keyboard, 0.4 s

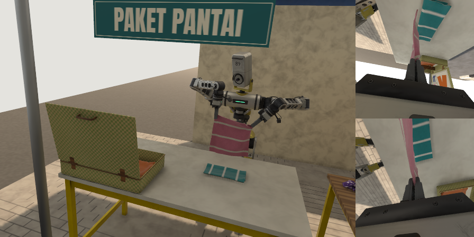R 283 445 1605, 0 100 -1, -33 -1 -95, 4. L 514 463 1524, -61 77 21, -33 -1 -95, 3. Base. Camera 808, 2 28 96, 100 -6 0

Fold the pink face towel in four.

R> z2 L> x1 B -43 0 0.0
